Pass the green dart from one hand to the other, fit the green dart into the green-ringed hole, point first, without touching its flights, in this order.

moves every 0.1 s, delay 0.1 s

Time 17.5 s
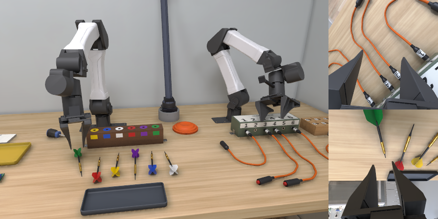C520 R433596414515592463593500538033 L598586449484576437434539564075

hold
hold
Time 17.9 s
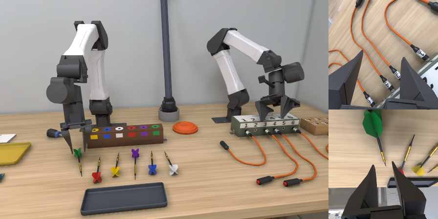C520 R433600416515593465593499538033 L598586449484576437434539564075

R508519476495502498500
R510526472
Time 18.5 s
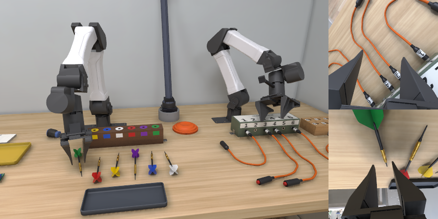C520 R435607409516591462593499537033 L598586449484576437434539564075

R504525506504501499500
R503521508
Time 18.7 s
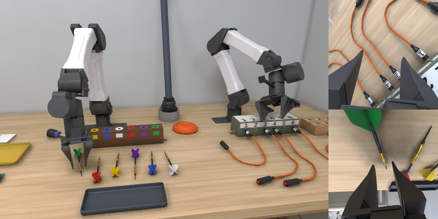C520 R436610408516591462593499537033 L598586449484576437434539564075

R503516508504500500500
R502514507503500500467
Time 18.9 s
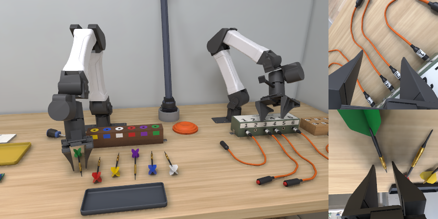C520 R436611408516591463593498536033 L598586449484576437434539564075

hold
hold
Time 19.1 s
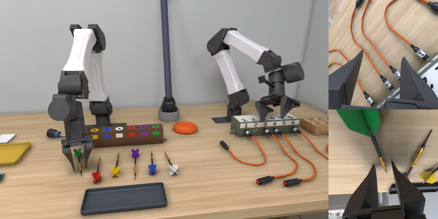C520 R436611408516591463593498536032 L598586449484576437434539564075

hold
hold
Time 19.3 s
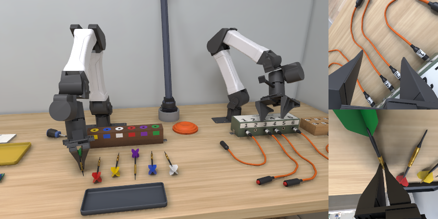C520 R437611409518591463593497537006 L598586449484576437434539564075

hold
R504494508503502494500 L490495497494505500463
R511475511503503487500 L479489494489511499500
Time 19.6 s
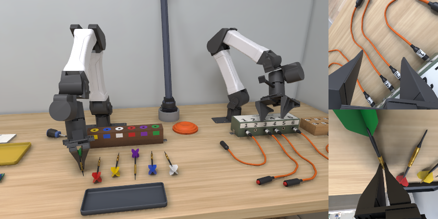C520 R437611409518591463593497537006 L598586449484576437434539564073

R518453514502505479500 L468485491485516499500
R525433517501507472500 L457482490482521499500
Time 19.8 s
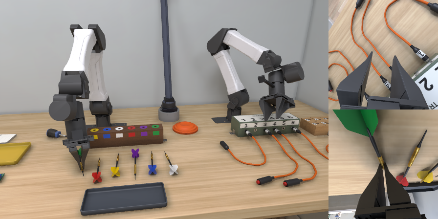C520 R437610409520591464593494536005 L597585449482575436435540565038

R531421512498509468500 L453482489482522500500
R537422509497509466500 L452483490483522501500
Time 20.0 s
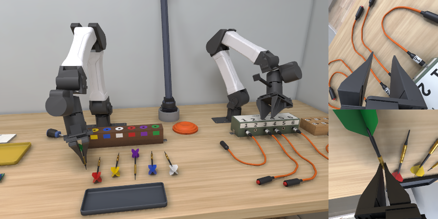C520 R439604412527590465593485533005 L592583448477570433441545567038

R545440513500509464500 L452485491485522500500
R551460519505508463500 L452485492486522499500
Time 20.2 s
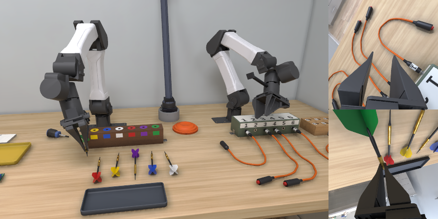C520 R442593411537584459592475531005 L585581447470566431448549570038

R555474523509508463500 L452480490485522497500
R555481524511509464500 L453475489485521496500
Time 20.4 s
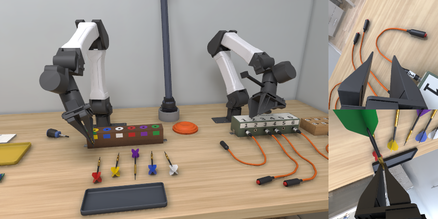C520 R446589412544580459589465529005 L581580446465564431454552572038

R554487526515509467500 L454476490486520494500
R552487525518508470500 L455479491487519493500
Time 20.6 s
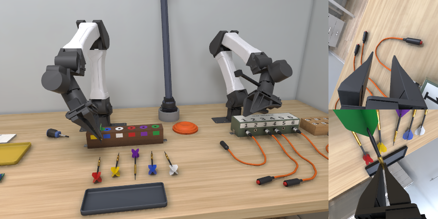C520 R454587417556573461583449522005 L572578445457560432464557574038

R551485523520508473500 L455480493488519492500
R549483522521508475500 L456481494488518492500
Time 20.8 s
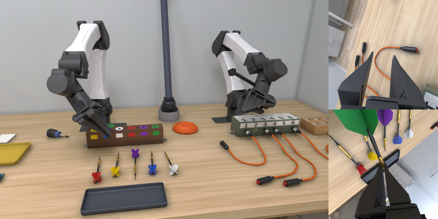C520 R460587420563570465577438515005 L565576445451558435473561575038

R549484523524508477500 L455483494489519492500
R549484524526509479500 L454486495491519492500
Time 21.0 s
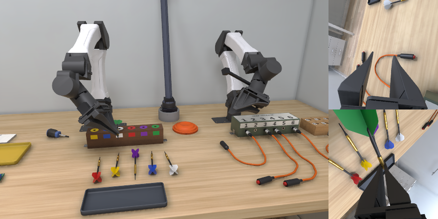C520 R464586422567567468573432509005 L560575445448558438480563575038

R550484523527510481500 L452487496491519492500
R552484522528511483500 L450486496490518491500
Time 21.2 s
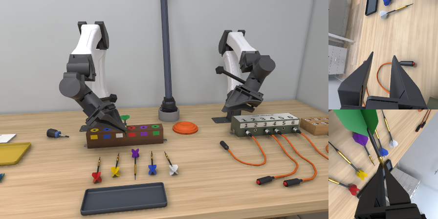C520 R472584426573564475566425497005 L552574446442557442491567574038

R555483521529512485500 L446481495488516492500
R557482519529514485500 L442476493487513494500
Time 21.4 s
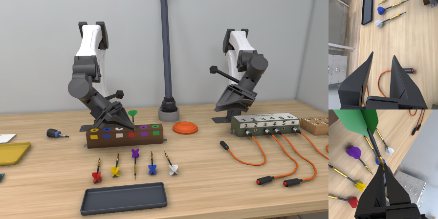C520 R478583429576562480561422486005 L545573447438558447501568573038

R559481517528516486500 L438474490486509496500
R560481517527517487500 L434474489487507499500
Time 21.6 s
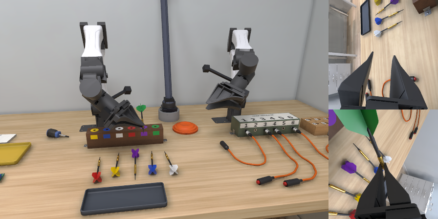C520 R483582431577561483558421478005 L539572448436558450508570571038

R559482519525516488500 L434481490489505500500
R555484522522513490500 L437487493492505501500
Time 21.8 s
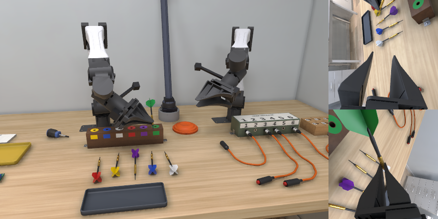C520 R493580436580558488551422463005 L527569449433556452515574566038

R543491526516507493500 L447494498495506501500
R529499528510502497500 L459499503498507500500
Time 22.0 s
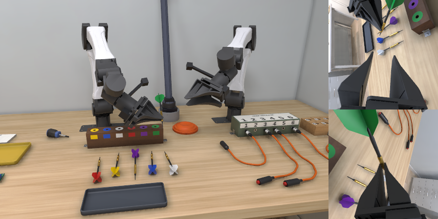C520 R499579439582557490548424456005 L521569450431556454518575564038

R516502521505499499500 L473498502499505501500
L484495500499503501500
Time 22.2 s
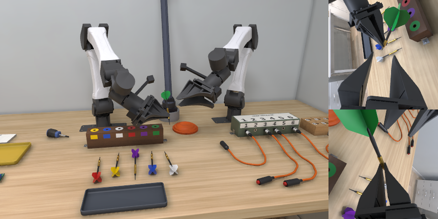C520 R505578444583555494546427449005 L513570451429557458521574563038

R503501506
hold
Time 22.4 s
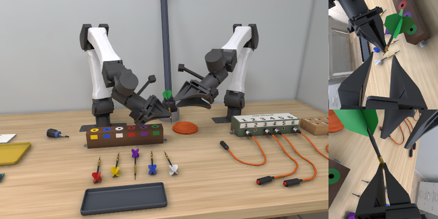C520 R506579446583556496546428449005 L512571452429557459523574564038

L494492494498499502500
L491501495499497501500
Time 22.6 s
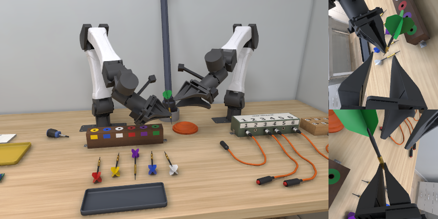C520 R506579446583556496546428449005 L512571452429557459523574563038

R500500501 L488511496501496501500
L483516497
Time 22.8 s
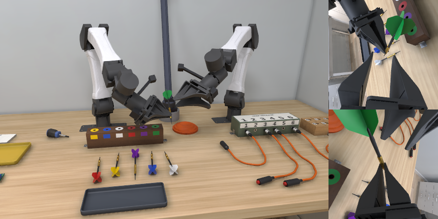C520 R506579446583556496546428449005 L511571452429557459523574563038

L480519500502497501500
L481522505503499500500
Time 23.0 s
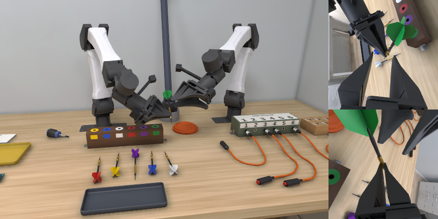C520 R506579446583556496546428448005 L509571452429557459522574563038

L484522509504500499500
L488517507503501499500
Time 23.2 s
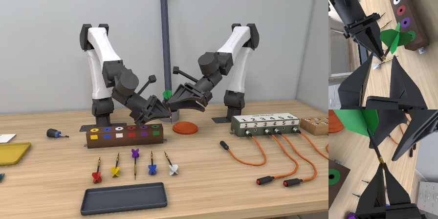C520 R506579446583556496546428448005 L507574453429557460522573565038

hold
hold
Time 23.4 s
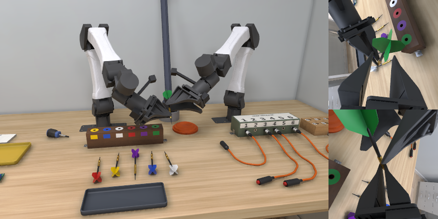C520 R506579446583556496546428448005 L504576455429559462524572565038

L498507500
L499505500
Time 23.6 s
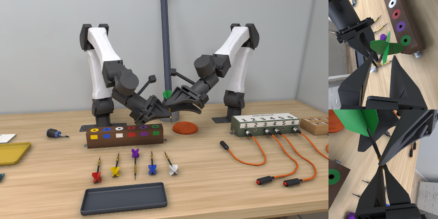C520 R506579446583556496546428448005 L504577455428559462524572566038

L499500498500500500500
L500494496500501500462
L500493496
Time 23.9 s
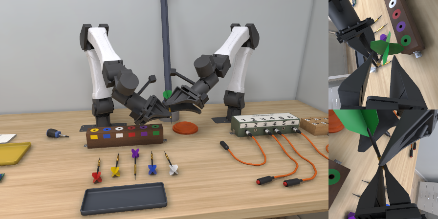C520 R506579446583556496546428448005 L504577455428559462524572566034

hold
hold
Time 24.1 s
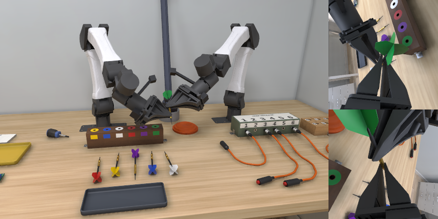C520 R506579446583556497547428448005 L504576454428558461523572565004

hold
hold
R500500499498501500528
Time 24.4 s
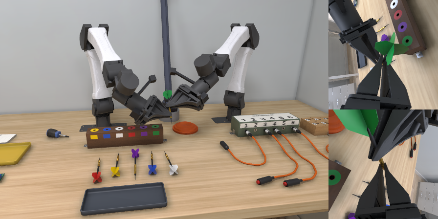C520 R506579446583556497547428448005 L504576454428558462524572565004

hold
hold
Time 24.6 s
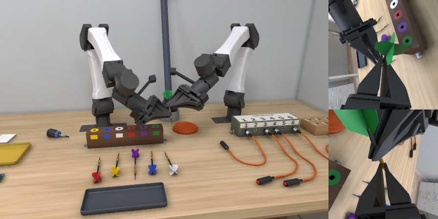C520 R506579446583556497547428448016 L504576454428558462524572565004

hold
R497498500499501500500
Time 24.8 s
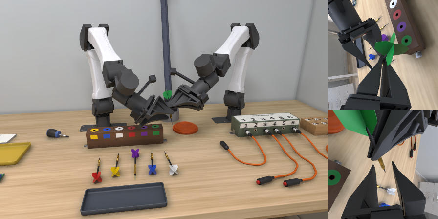C520 R506579446583556497547428448033 L504576454428559462524572566004

R485492504501496499500
R472485507504493498500 L499495498501501500500
R461480502508495496500 L498496503507503500500
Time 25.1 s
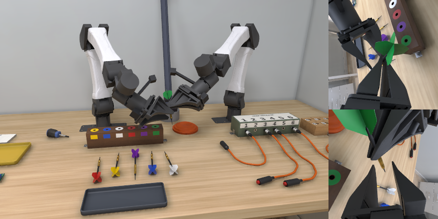C520 R506579446583556496547428448033 L504576454429559462524571566004

R455476492512500494500 L496495507515504500500
R458474484514506492500 L494493510522506501500
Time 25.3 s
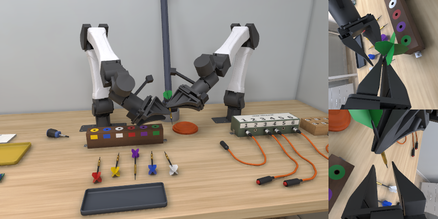C520 R502579446582557498548430447033 L504576454429559463524571566004

R461478479517512491500 L491490511529508501500
R466486480520516491500 L490488513533508501500
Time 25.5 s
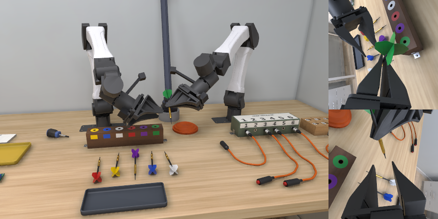C520 R496576442583555498545431443033 L504575455428561467526568569004

R469493482523518492500 L489486514536509501500
R471497484525519492500 L489485515537509501500
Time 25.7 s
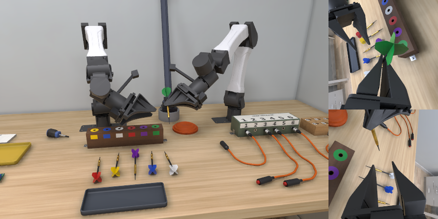C520 R490574439585553495538433436033 L502574455427564475528561575004

R472500486527520492500 L490484516538509501500
R473505489528520493500 L490484516539509501500
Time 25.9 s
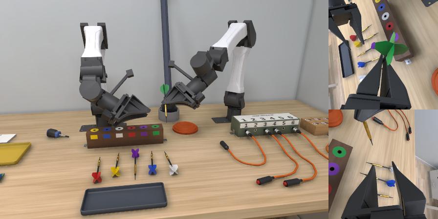C520 R486573436585551492531437428033 L500572456426566486530551581004

R475510492527520494500 L491483517539508501500
R479512494522516495500 L492482519539509501500
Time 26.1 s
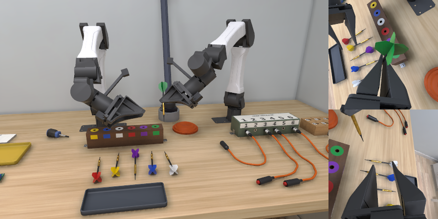C520 R483573434586550489525441423033 L499571456426567495532543584004

R484510495516512496500 L492482519538510502500
R489507497 L492482516535509502500
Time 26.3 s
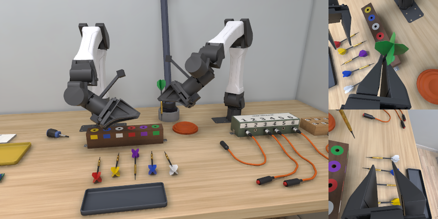C520 R479574432585550486515451414033 L497569458426566510536528589004

L490484510531508503500
L487489507524508504500
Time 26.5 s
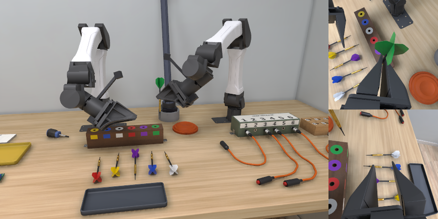C520 R477575431585550484511454412033 L496567459426565519539518590004

L483495504518507504500
R500503503 L483507501511506504500
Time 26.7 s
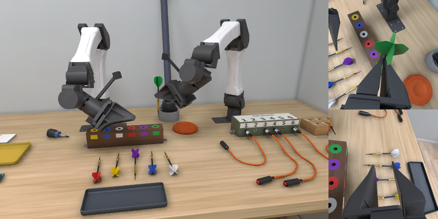C520 R476576430585550483509455411033 L494566460427560531542505590004

L485519499505505504500
L490524500503503502500
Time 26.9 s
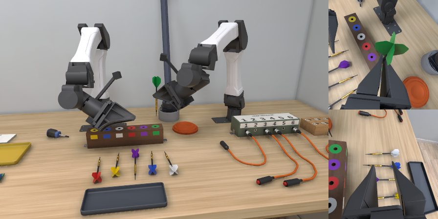C520 R476576430585550483509455411033 L492566460427557537544500590004

L494524501502502501500
L496519502
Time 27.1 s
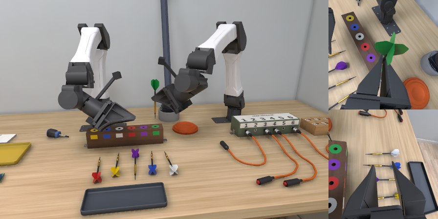C520 R476576430585550483509455411033 L491569460427557539546497589004

hold
hold
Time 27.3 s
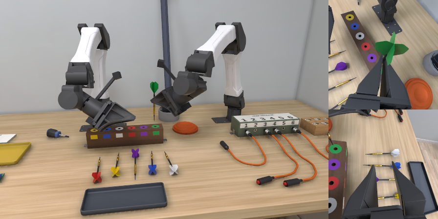C520 R476576430585550483509455411033 L491571460427557539546498589004

hold
L498511499502499498500
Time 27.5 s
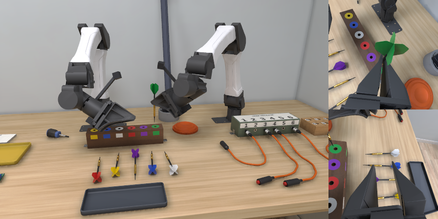C520 R476576430585550483509455411033 L491572460427557539546497589004

L498516497503497495500
L499518498504496494500
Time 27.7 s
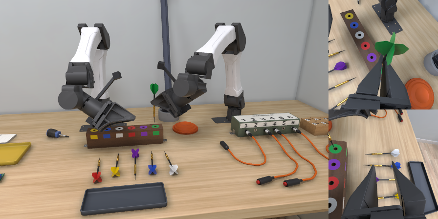C520 R476576430585550483509455411033 L490572460427557539546498589004

L500520499
L500520500504497494500
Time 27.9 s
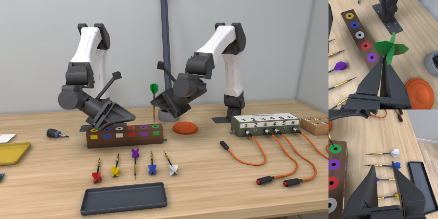C520 R476576430585550483509455411033 L490572459427557538545497589004

L500517500
hold
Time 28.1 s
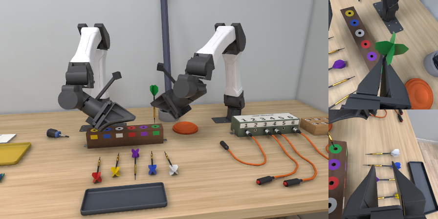C520 R476576430585550483509455411033 L491574459428557538543495590004

hold
L498514499501500498500
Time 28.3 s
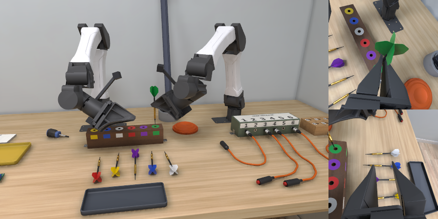C520 R476576430585550483509455411033 L491574459428558538543494590004

L497516498500499498500
L497519497
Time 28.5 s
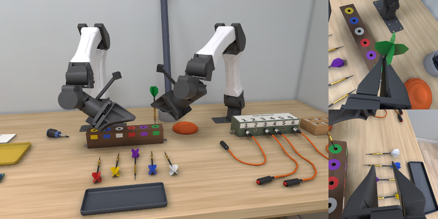C520 R476576430585550483509455411033 L491574459428558538543494590004

L498521498
L499522500
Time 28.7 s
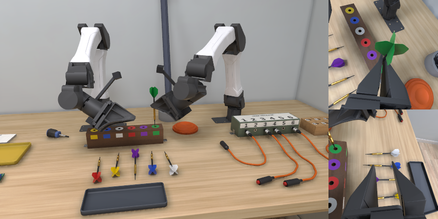C520 R476576430585550483509455411033 L490575459428558538543494590004

L500522502502500497500
hold
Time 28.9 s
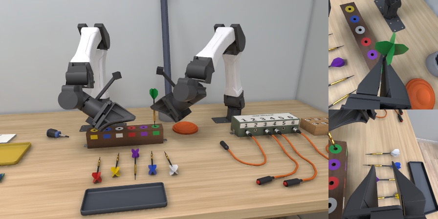C520 R476576430585550483509455411033 L490577459428558538542494590004

L500516502502500497500
hold
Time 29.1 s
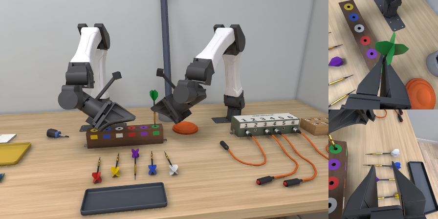C520 R476576430585550483509455411033 L491578459428558538542493590004

hold
L499514497499500502500
L499518493498500505500
